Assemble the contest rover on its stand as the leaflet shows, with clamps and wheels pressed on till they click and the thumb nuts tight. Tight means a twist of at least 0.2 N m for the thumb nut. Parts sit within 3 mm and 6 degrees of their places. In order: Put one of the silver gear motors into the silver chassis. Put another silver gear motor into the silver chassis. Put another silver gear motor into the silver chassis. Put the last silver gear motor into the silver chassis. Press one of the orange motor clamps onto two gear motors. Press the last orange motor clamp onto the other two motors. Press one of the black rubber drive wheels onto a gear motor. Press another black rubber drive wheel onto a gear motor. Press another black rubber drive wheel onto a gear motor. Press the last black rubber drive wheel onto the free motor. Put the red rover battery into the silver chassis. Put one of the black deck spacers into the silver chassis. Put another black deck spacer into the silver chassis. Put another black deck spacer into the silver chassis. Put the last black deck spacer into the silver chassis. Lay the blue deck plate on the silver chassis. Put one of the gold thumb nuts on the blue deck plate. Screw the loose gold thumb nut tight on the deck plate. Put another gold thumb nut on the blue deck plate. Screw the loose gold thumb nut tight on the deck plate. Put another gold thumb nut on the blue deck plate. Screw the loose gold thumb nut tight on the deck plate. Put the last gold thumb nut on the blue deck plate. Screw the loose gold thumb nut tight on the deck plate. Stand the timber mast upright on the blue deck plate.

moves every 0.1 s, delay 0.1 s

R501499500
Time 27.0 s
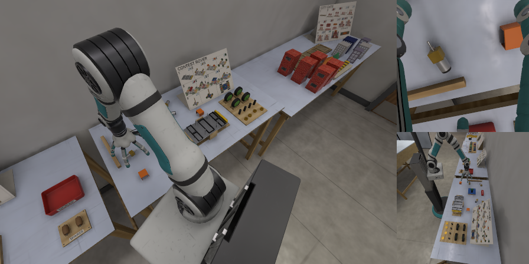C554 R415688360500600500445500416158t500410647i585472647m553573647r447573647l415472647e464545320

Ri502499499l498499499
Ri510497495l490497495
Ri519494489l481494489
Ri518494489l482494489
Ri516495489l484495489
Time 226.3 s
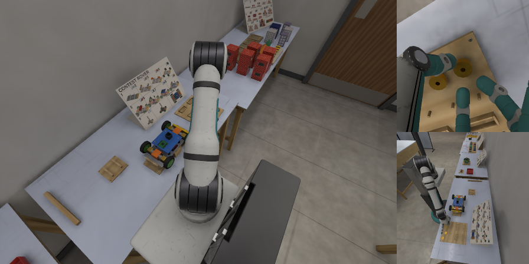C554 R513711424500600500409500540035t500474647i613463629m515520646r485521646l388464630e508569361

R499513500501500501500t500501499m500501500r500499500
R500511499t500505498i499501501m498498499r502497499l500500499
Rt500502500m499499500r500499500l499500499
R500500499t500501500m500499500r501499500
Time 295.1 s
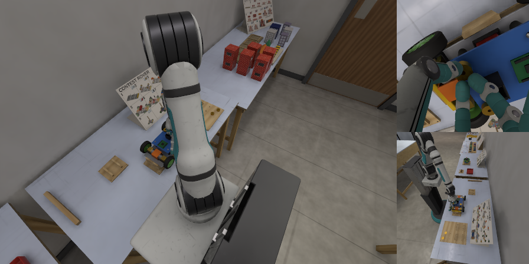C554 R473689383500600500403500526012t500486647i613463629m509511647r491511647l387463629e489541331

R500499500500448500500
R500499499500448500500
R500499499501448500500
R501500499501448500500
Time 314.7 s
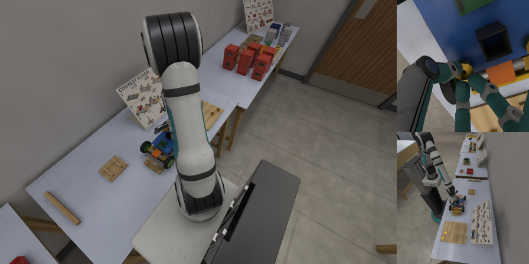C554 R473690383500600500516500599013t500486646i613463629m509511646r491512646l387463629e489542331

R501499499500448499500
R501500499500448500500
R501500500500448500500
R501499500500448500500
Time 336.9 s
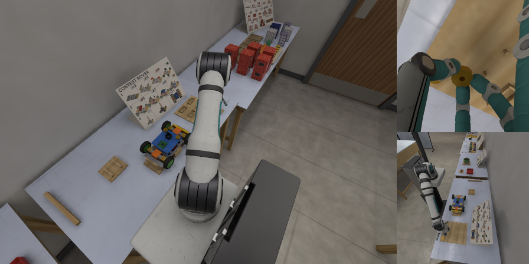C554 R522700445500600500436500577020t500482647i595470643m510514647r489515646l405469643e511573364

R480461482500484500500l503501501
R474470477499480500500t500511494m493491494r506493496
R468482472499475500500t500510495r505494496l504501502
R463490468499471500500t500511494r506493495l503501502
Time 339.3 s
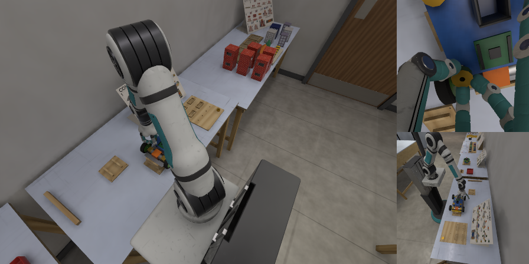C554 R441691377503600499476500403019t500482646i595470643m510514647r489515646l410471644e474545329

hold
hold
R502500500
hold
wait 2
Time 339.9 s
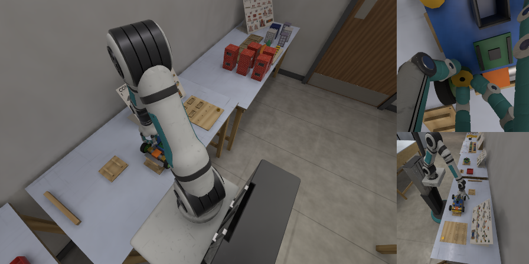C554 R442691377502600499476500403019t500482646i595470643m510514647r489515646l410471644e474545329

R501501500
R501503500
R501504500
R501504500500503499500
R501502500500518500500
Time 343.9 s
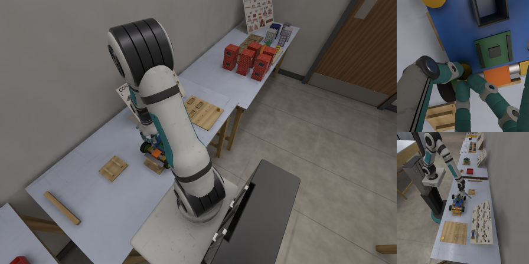C554 R441689377500600500493500400007t500489644i608465633m507509645r493509645l389463630e475544328

R501500500500454500500t500502499i503499497m499499499r502498499l501501501
R501503499500471500500t500505498i501500499m497497498r504496498l505502504
R501505499500493500500t500508496i497501503m495494496r505494496
R501503500500521500500t500505498i495502504l506502505
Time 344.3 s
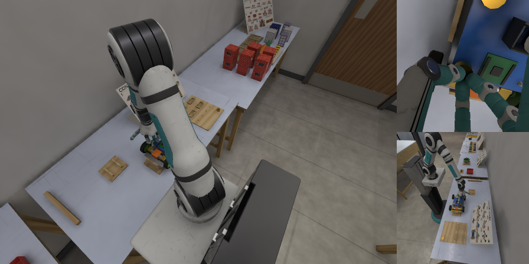C554 R441691377501600500536500407000t500493642i606465636m507507644r494506644l393465634e474544329

R501501500500542501500t500492504i507498493m502505503r498505503l494498495
R501501500500551501500
R501501500500554500500m501507504
R501502499500554500500t500495503m501508504
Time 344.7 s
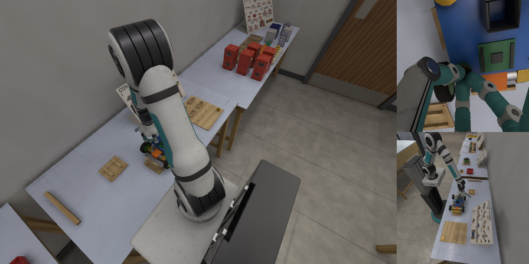C554 R441690377500600500467500405005t500489644i611464630m508506644r494508644l388464630e474544329

R500502499500554500500t500495503m500509504
R500502499500554500500t500495503m500510504
R500502499500553500500t500494504i500500501m500511504
R501503499500553500500t500494504m501511505
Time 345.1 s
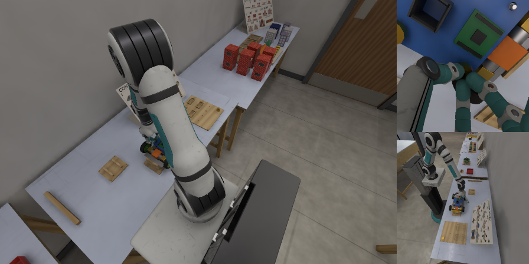C554 R441690377500600500410500457007t500488645i613463629m508509645r493509645l387463629e474544329

R501503499500554500500t500493504
R501503499500554500500i499500500m501510504
R501503499500553500500
R501503500500553500500t500499500i501500499m502510504r499502501
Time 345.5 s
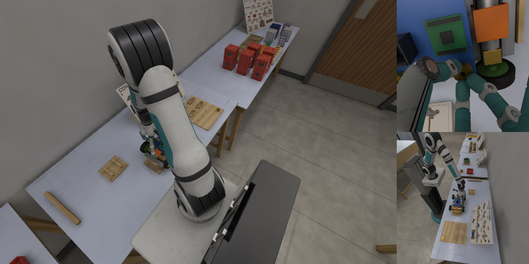C554 R441690377500600501406500534013t500482649i610464631m507510646r492510646l387463629e474544329

R501503500500553500500t500503498i502499498m502510504
R501503500500554500500t500504498i502499498
R501503500500554500500i503499497m503510504r498502501
R501503500500553500500
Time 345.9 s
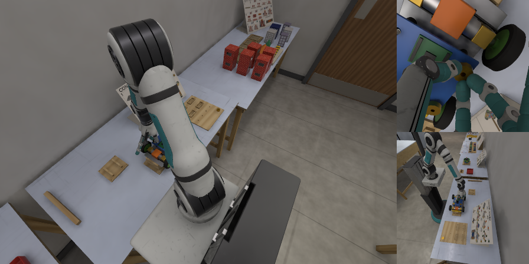C554 R441690377500600500459500591011t500485647i610464632m507511646r493511646l387463629e474544329

R501503500500553500500m503511505
R501503501500554500500i503499497r498501502
R501503501500554500500
R502503500500553500500r498502502
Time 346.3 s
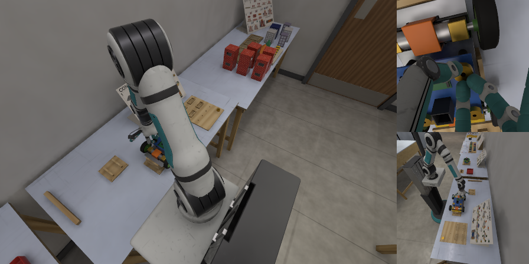C554 R441690377500600500536499593011t500486647i611464631m507511646r492511646l387463629e474544329

R502503500500553501500m504511505r497502502
R502503500500553501500
R502503500499554500500
R502503499499554500500r497503502
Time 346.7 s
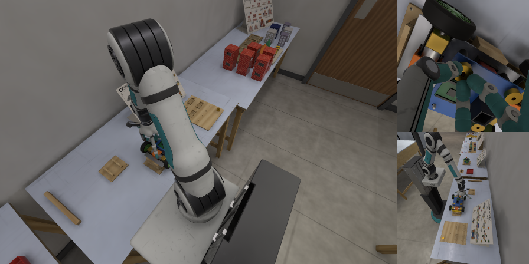C554 R441690377500600500592500540011t500486647i611464631m507511646r492511646l387463629e474544329

R502503499500553500500m505511505
R502503499500553500500
R502503499500554500500r496503502
R503504499500554500500
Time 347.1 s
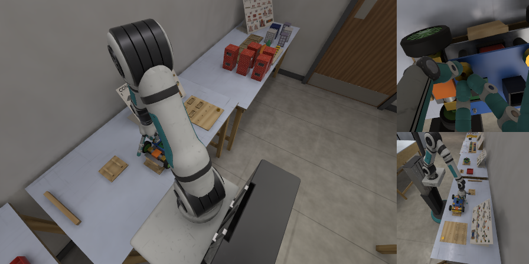C554 R441690378500600500593500462012t500486647i611464631m507512647r492511647l387463629e474544329

R503504498500540500500
R502503498499518500500m506510505
hold
R502504498500501500500
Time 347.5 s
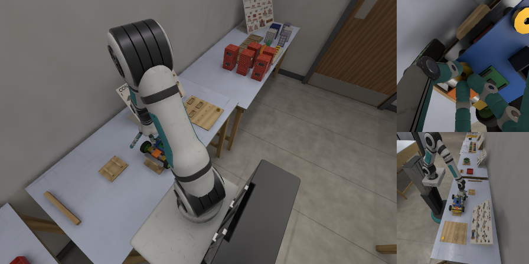C554 R441690378500600500574500433012t500486647i611464631m507512647r492512647l387463629e474544329

hold
hold
R502502498m506510505
R502499498
R502498498500487500500m507510504r497502502
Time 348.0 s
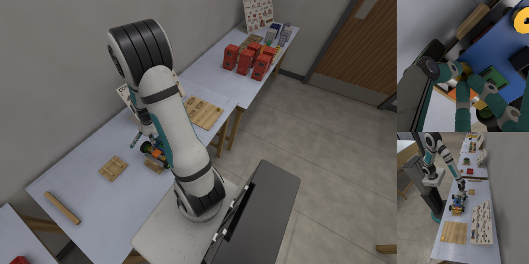C554 R441690377500600500574500432013t500486647i611464631m508512647r491512647l387463629e474544328

R502499499500465500500m503503501r500499500
R501499499500452500500m497494497r502498499
R501499500500449500500m495492496r503498498
R501499500500448500500m496493497
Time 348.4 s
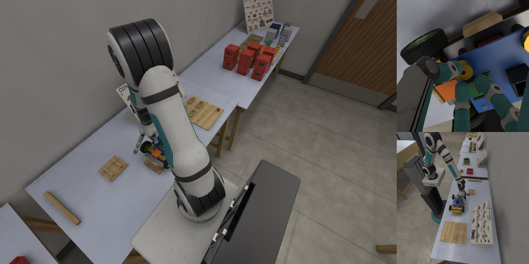C554 R441690377501600500598499480018t500486647i611464631m511517649r490512648l387463629e474544328

R501499500499447500500
R501499499499447500500m499498499
R501499499500448501500
R502499499500448501500
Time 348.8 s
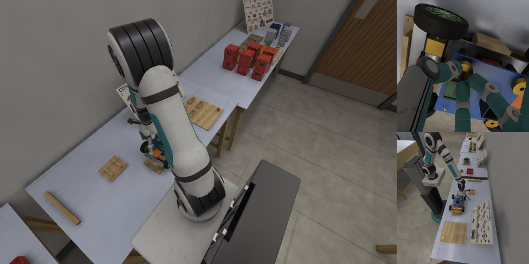C554 R441690377500600500583500556012t500486647i611464631m509512647r492511646l387463629e475544328

R502499500500448500500
R501500500500448500500
R500500500500448500500
R501500500500448500500
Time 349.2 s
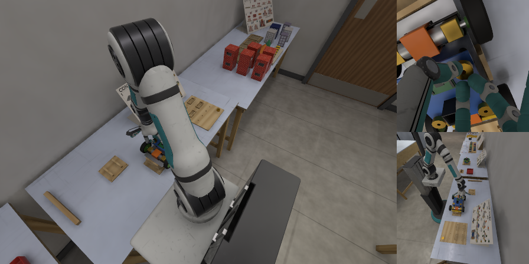C554 R441690377500600500519500598012t500486647i611464630m508511647r492511646l387463629e475544328

R501499499500448500500
R501499499500448500500
R501499500500447500500
R501500500500447500500
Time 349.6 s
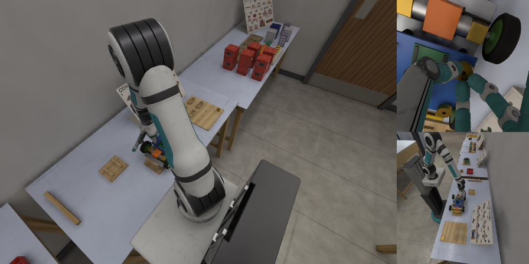C554 R441690377500600500443500582012t500486647i611464630m508511647r492511646l387463629e475544328

R501499500500448500500
R501499499500448500500
R501499499500448500500
R501499500500448500500
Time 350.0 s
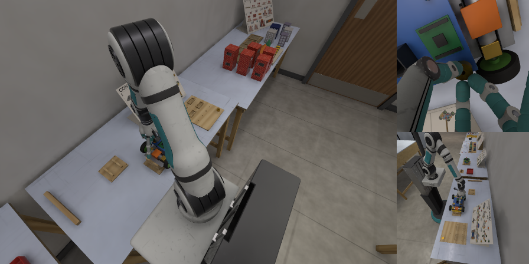C554 R442690377500600500401500517012t500486647i611464630m508511647r492511646l387463629e475544328

R501499500500448500500
R501500499500448500500
R501500499500448500500
R501499500500447500500
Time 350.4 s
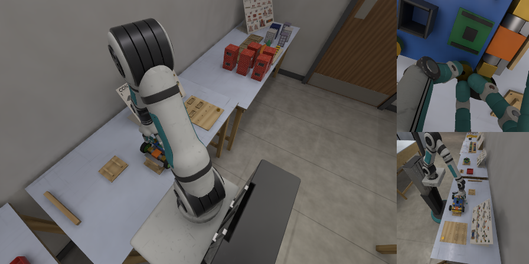C554 R441690377500600500419500442012t500486647i611464630m508511647r492511646l387463629e475544328

R501499500500447500500
R501499499500448500500
R501499499500448500500
R501499500500448501500
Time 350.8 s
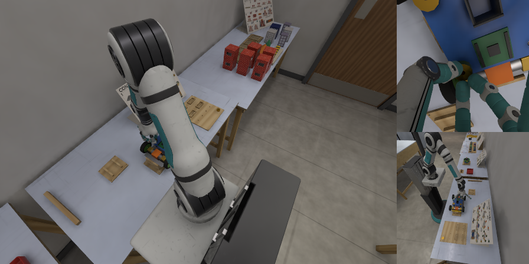C554 R441690377501600500485500401012t500486647i611464630m508511647r492511646l387463629e475544328

R501500500500454501500
R501503499500474500500
R501505499500499500500
R501503500501526500500
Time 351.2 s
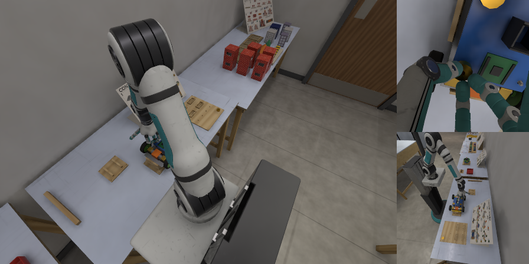C554 R441691377500600500536500407012t500486646i611464630m508512647r492512646l387463629e474544329

R501502500500545500500
R501502500500552500500
R501502500500554500500
R501502499500554500500
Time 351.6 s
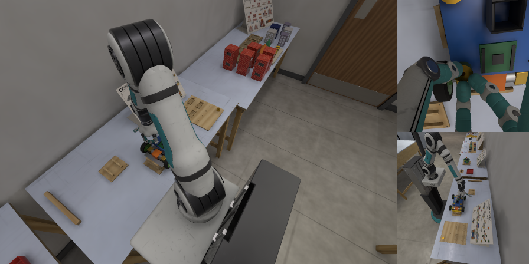C554 R441691377500600500473500404012t500487646i611464630m509511647r492512646l387463629e474544329

R502502499500553500500t500499500m499500500
R502502499500553500500r499499500
R502502499500554500500
R501502500500554500500t500499501r499498501
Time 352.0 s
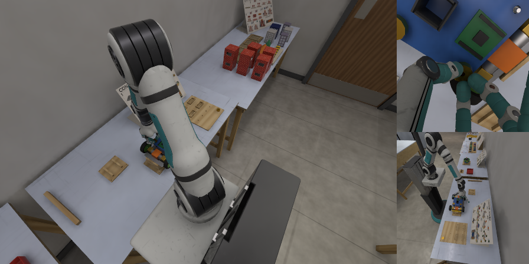C554 R441691377500600500413500452012t500486646i611464630m509511646r492512646l387463629e474544329

R502502500500553500500
R502502500500553500500t500498501r498498501
R502502499500554500500
R502502499500554500500m499501500
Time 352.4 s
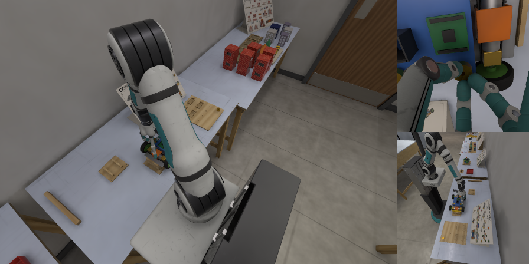C554 R441691377500600500404500528012t500486646i611464630m508511646r493512647l387463629e474544329

R502502499499554500500t500499501r497499500
R502502499499553500500
R502502498500553500500r497499500
R502502498500554500500r497499500
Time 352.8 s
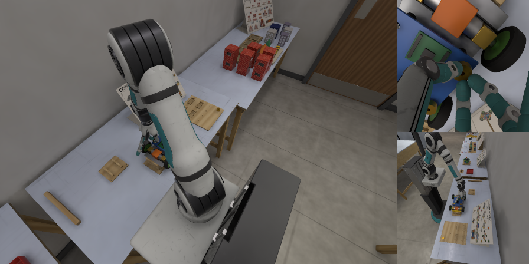C554 R441691377500600500453500588012t500486647i611464630m508512647r492511647l387463629e474544329

R502502499500554500500m500499500
R502502499500553500500m501499500
R501502499500553500500t500498501m500499500
R501502499500554500500r501501500
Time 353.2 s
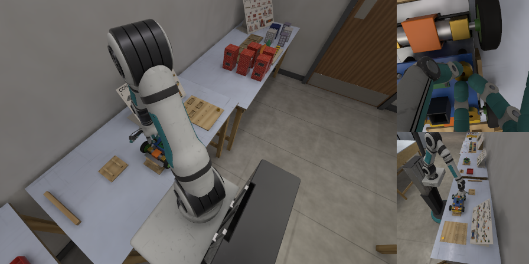C554 R441691377500600500530500595012t500487646i611464630m509512647r490510646l387463629e474544329

R501502499500554500500r502501500
R501502499500553501500t500497501
R501502499500553501500m499499500
R501502499500554500500
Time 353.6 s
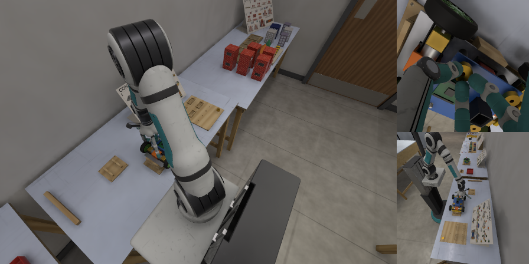C554 R441691377500600500589500545013t500486647i612464630m509511647r491511647l387463629e474544329

R501502499500554500500
R500502499500553500500
R500502499500553500500t500499501r501500500
R501502499500552500500m498500500
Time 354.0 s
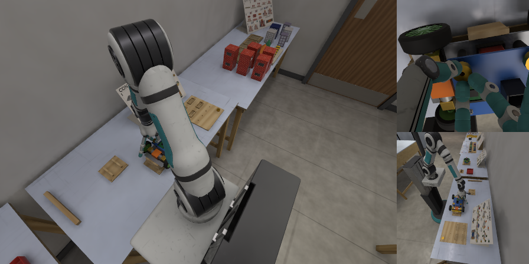C554 R441691377500600500595500468013t500485647i612464630m509511647r492512647l387463629e474544329

R501502499500536500500
R500502499500515500500m497500499
Rm497501499
Rt500499500
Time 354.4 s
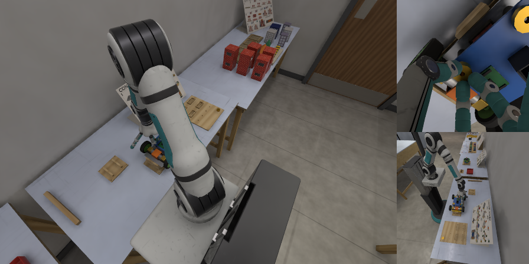C554 R441691377501600500574500432013t500485647i612464630m510511647r492512647l387463629e474544329

Rt500500499
R501499499t500501500m497501500
R501497499500499501500
R501496500500483501500
R501497500500462500500m500499500
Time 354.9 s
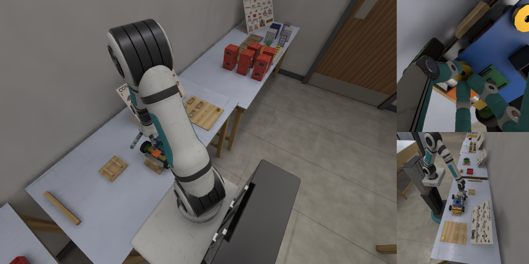C554 R442690377500600500576500436012t500486647i612464630m507512647r492512647l387463629e475544328

R501499500500451500500m501499500
R501500499500448500500
R501499500500448500500
R501499500500448500500
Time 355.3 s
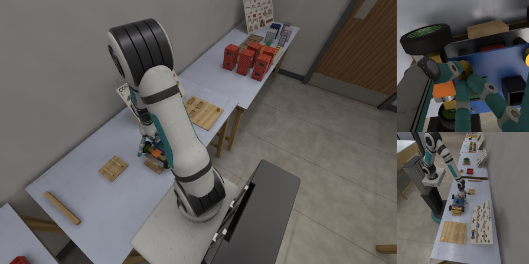C554 R442690377500600500600500503012t500486647i612463630m508511647r492511647l387463629e475544328

R501499500500447500500
R501499499500447500500
R501499499500448500500
R501500500500448500500
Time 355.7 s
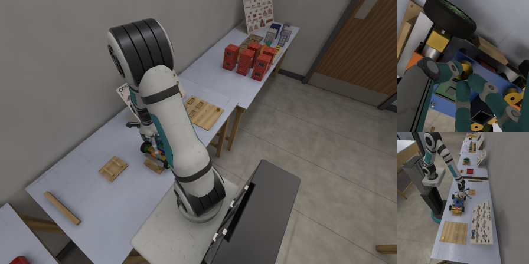C554 R441690377500600500567500574012t500486647i612463630m508511647r492511647l387463629e475544328

R501500500500448500500
R501499500500448500500
R501499499500448500500
R501499499500448500500
